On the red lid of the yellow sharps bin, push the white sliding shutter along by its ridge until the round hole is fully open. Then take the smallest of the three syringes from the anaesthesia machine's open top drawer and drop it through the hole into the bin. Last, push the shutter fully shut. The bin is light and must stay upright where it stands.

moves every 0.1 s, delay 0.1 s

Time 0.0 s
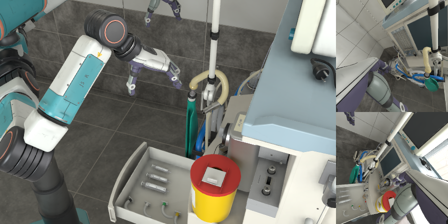C543 R490648434500600500592500539093t515490622i521603619m504605623r487605619l472601598e422652379 L495657534500600500408500461093t515510622i521397619m504395623r487394619l472399598e421638584

hold
Rm500499500
Ri498500500m500485501r500493502l500498501
Ri496500500m500461494r500464501l501481507
Ri495500500m501442477r501442485l504457503
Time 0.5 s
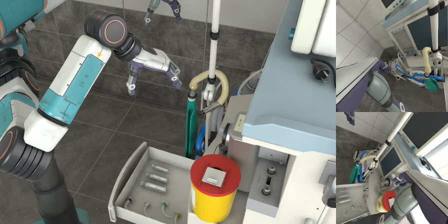C543 R490648434500600500592500539093t515490622i520603619m504597624r487602621l472600599e422652379 L495657534500600500408500461093t515510622i521397619m504395623r487394619l472399598e421638584

Rm502447465r503438464l509439482
Rm502468470r504459461l509450468
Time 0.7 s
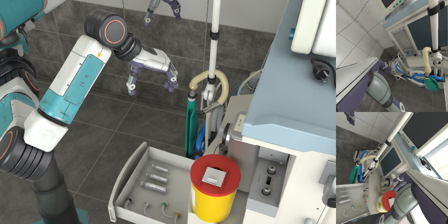C543 R490648434500600500592500539076t515490622i517603619m505557612r487560616l473572605e422652379 L495657534500600500408500461093t515510622i521397619m504395623r487394619l472399598e421638584

Ri499500500m501488483r503482471l507472470
Rm501497493l503492483
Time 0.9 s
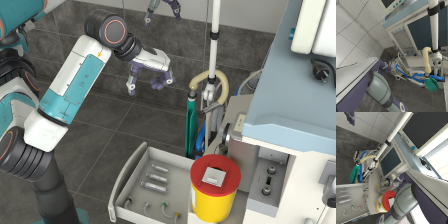C543 R490648434500600500592500539066t515490622i516603619m506538591r491534588l480536582e422652379 L495657534500600500408500461093t515510622i521397619m504395623r487394619l472399598e421638584

hold
hold
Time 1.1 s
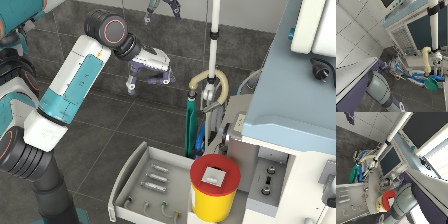C543 R490648434500600500592500539065t515490622i516603619m506537588r491532580l481533573e422652379 L495657534500600500408500461093t515510622i521397619m504395623r487394619l472399598e421638584

R503502502500497499500r500500498l501500498
R508506504500493498500
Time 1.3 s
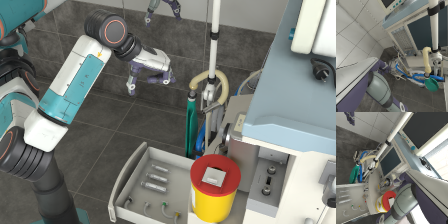C543 R490648434500600500592500540065t515490622i516603619m506537587r491531580l481533572e423652379 L495657534500600500408500461093t515510622i521397619m504395623r487394619l472399598e421638584

R514511505500490496500e509514501
R519515506501487494500e512522501 L499499500
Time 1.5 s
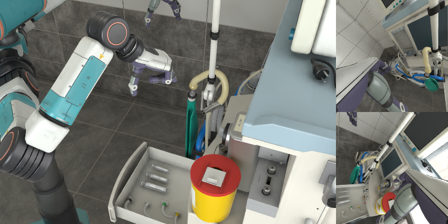C543 R492650435502600500589498546065t515490622i516603619m506537587r491532579l481533571e424655379 L495657534500600500408500461093t515510622i521397619m504395623r487394619l472399598e421638584

R522520506501484492500e511526501
R524523503501483490500e509529500
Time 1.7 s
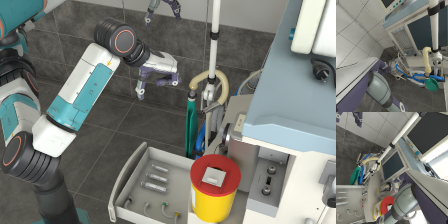C543 R497654437507600501583493555065t515490622i516603619m506537587r491532579l481533571e427660379 L495657534500600500408500461093t515510622i521397619m504395623r487394619l472399598e421638584

R526526500501484488500e507534501 Le500500500
R528529495501485486500e503537500 Le500500500
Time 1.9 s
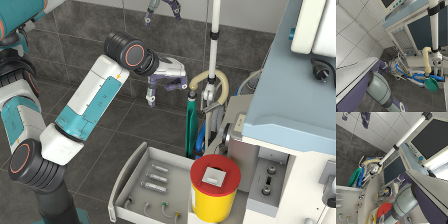C543 R503659437515599503574486566065t515490622i516603619m506537587r491532579l481533571e429667380 L495657534500600500408500461093t515510622i521397619m504395623r487394619l472399598e421638584

R527535488500487485500e497538499 L500500500
R525535482499490483500e492539499
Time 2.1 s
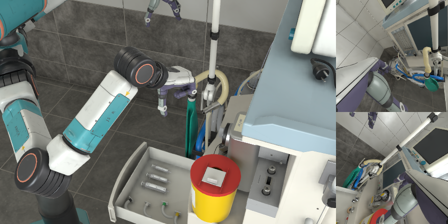C543 R510667436525597506565479573065t515490622i516603619m506537587r491532579l481533571e428675379 L495657535500600500408500461093t515510622i521397619m504395623r487394619l472399598e421638584

R522535475497493483500e486537498
R517534469495496484500e482534498
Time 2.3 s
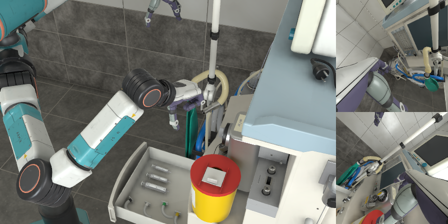C543 R516675431537593507556471578065t515490622i516603619m506537587r491532579l481533571e425684379 L495657534500600500408500461093t515510622i521397619m504395623r487394619l472399598e421638584

R513533465494498485500e480530498
R509529464493500486500e478523497
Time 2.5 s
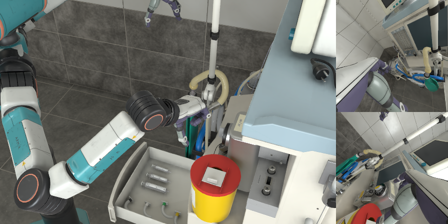C543 R520682424548588505551468580065t515490622i516603619m506537587r491532579l481533571e421691378 L495657534500600500408500461093t515510622i521397619m504395623r487394619l472399598e421638584

R505525465493502488500e478518497
R502520469493502491500e481513498
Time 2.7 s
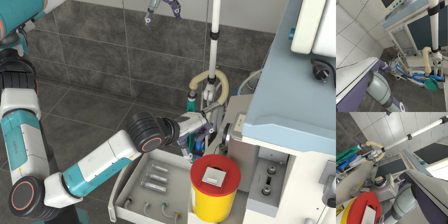C543 R522688416556583500548467582065t515490622i516603619m506537587r491532579l481533571e415695378 L495657534500600500408500461093t515510622i521397619m504395623r487394619l472399598e421638584

R500514476494502494500e486509499
R499508485496502496500e491505499
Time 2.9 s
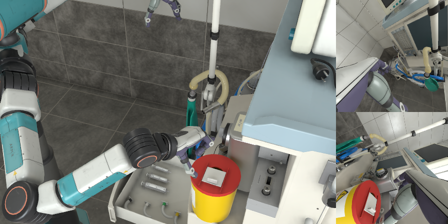C543 R523692409561579495547468582065t515490622i516603619m506537587r491532579l481533571e412697377 L495657534500600500408500461093t515510622i521397619m504395623r487394619l472399598e421638584

R500503493
R500501498
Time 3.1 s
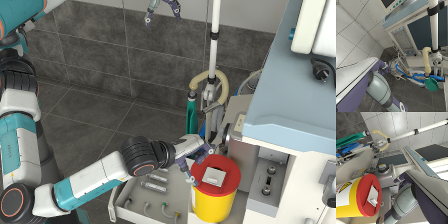C543 R523694406563577493547469583065t515490622i516603619m506537587r491532579l481533571e411698377 L495657534500600500408500461093t515510622i521397619m504395623r487394619l472399598e421638584

hold
hold
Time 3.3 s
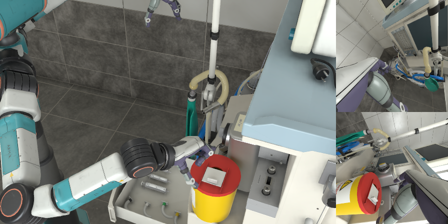C543 R523694406563577493547469583065t515490622i516603619m506537587r491532579l481533571e411698377 L495657534500600500408500461093t515510622i521397619m504395623r487394619l472399598e421638584

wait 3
R499498501
hold
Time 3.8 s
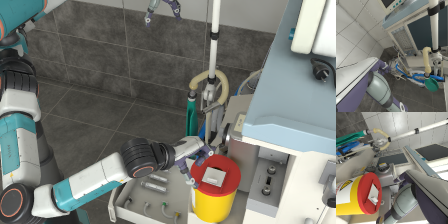C543 R523694406563577493547469583065t515490622i516603619m506537587r491532579l481533571e411697377 L495657534500600500408500461093t515510622i521397619m504395623r487394619l472399598e421638584

hold
R500501500499500499500
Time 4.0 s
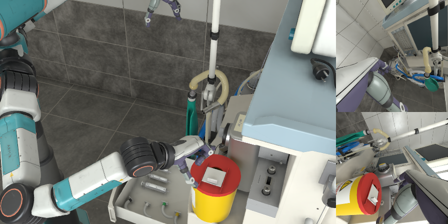C543 R523694406563577493547469583065t515490622i516603619m506537587r491532579l481533571e411697377 L495657534500600500408500461093t515510622i521397619m504395623r487394619l472399598e421638584

R501505498498501497500t500504500i500497501
R502511496497503494500t500508500i500494502
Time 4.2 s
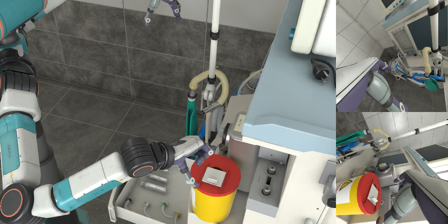C543 R523695406565576491547469583064t515491622i516603619m506537587r491532579l481533571e410698377 L495657534500600500408500461093t515510622i521397619m504395623r487394619l472399598e421638584

R504517495495504491500t500510500i499491503
R506522494494504489500t500511500i499490503
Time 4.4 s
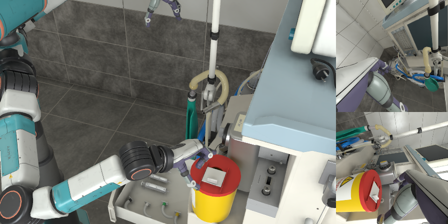C543 R524698404569571486548469582055t515497622i516598620m506537587r491532579l481533571e408702378 L495657534500600500408500461093t515510622i521397619m504395623r487394619l472399598e421638584

R505526494494504490500t500511500i499489502
R504528496495504492500t500512500i500489502
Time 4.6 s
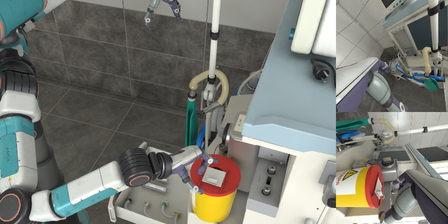C543 R526704403574565481548469582046t515503622i515591622m506537587r491532579l481533571e405706379 L495657534500600500408500461093t515510622i521397619m504395623r487394619l472399598e421638584

R502524498i500496501
R500518499t500509500i501490501m500499499r500499498l501500499e494505502
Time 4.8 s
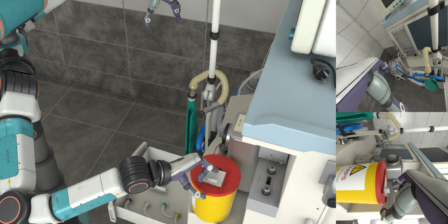C543 R526709402576561478548469582036t515510622i515586623m506536587r491532579l481533571e404709380 L495657534500600500408500461093t515510622i521397619m504395623r487394619l472399598e421638584

R499510500500500500500t500495500i500499500m499500500r500500499l501500500e496501500
Rt500496500i500497500
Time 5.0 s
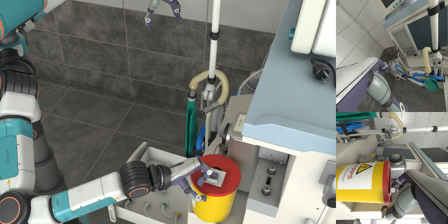C543 R526712402576561478548469582032t515513622i515583623m506536586r491531578l482532570e403710381 L495657534500600500408500461093t515510622i521397619m504395623r487394619l472399598e421638584

Rt500498500m500500501
R500500500t500503500
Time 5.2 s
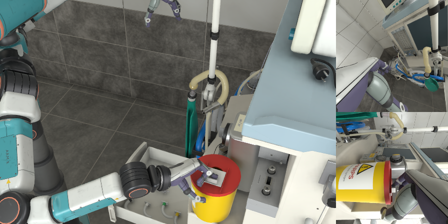C543 R526712402576561478548469582036t515508622i515583623m506536587r491531578l482532570e403710380 L495657534500600500408500461093t515510622i521397619m504395623r487394619l472399598e421638584

Rt500505500i500497500
R500501500501501499500t500507500i500493500
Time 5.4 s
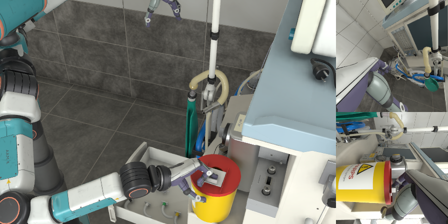C543 R526712402576561478548469582033t515511622i515583623m506536587r491532578l482532570e403710380 L495657534500600500408500461093t515510622i521397619m504395623r487394619l472399598e421638584

R500503501502502498500t500510500i500490500
R499503501503503498500t500509499i500487500
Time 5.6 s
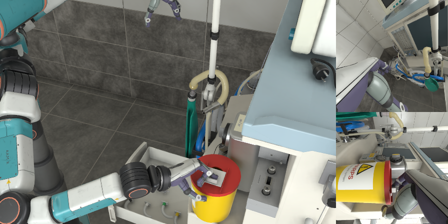C543 R526712402577560478549467581028t515516622i514581623m506536587r491532578l482532570e402711381 L495657535500600500408500461093t515510622i521397619m504395623r487394619l472399598e421638584

R499503499505504498500t500507500i501486500
R499503497506504497500t500501500
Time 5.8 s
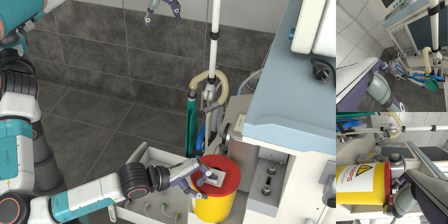C543 R526712402577560478551463578021t515520622i514577623m506536587r491532578l482532570e401713382 L495657535500600500408500461093t515510622i521397619m504395623r487394619l472399598e421638584

R498503496506503496500t500492500i501492500
R498504495509505494500i501491500
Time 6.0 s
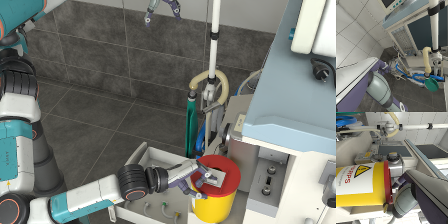C543 R526712402579558479551458575022t515519622i514575623m506536587r491532578l482532570e400715383 L495657535500600500408500461093t515510622i521397619m504395623r487394619l472399598e421638584

R498504495511506493500i501490500
R499503496507504496500t501507499i502486499m500500499
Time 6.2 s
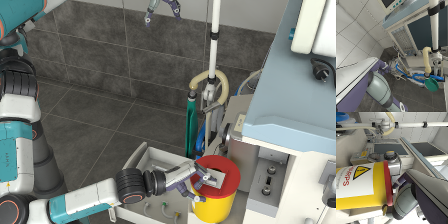C543 R526712401581555480551449569026t515513622i514573623m506536587r491532578l482532570e398720386 L495657535500600500408500461093t515510622i521397619m504395623r487394619l472399598e421638584

Rt502526494i504471493m500499497r500499496l501499497
Rt504540486i508459484m500498496l501499496
